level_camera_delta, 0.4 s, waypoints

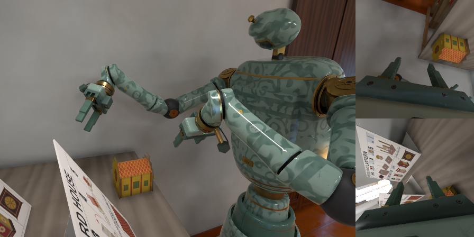R -288 204 632, -24 71 -67, 0 69 73, 60. L 47 240 620, -32 72 62, -88 1 -47, 70. Base. Camera 1205, 2 26 97, 100 -7 0

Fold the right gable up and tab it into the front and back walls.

R500500500 L503499501500500499500
